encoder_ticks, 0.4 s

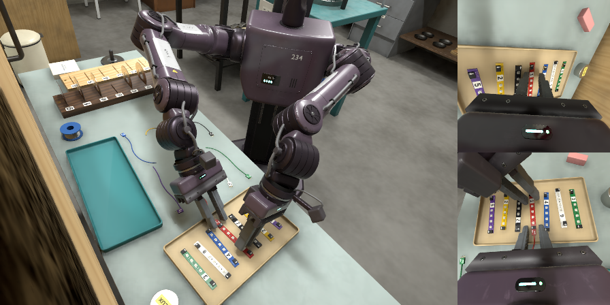R joints -64 145 62 74 -38 29 93, 700 -123 20, 41 53 -74, 80 -61 0, 20. L joints 113 -13 -139 31 -38 47 36, 745 -57 24, 38 -29 -88, 69 -53 48, 20. Torso joints 440. Camera 1066 -99 578, -72 -4 -69, -14 99 10
1316,3695,2757,2885,1621,2378,3109,20,3332,1898,471,2397,1613,2585,2459,20,440

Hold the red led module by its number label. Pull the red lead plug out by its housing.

1318,3695,2755,2889,1621,2373,3107,0,3331,1897,470,2395,1614,2586,2459,20,440
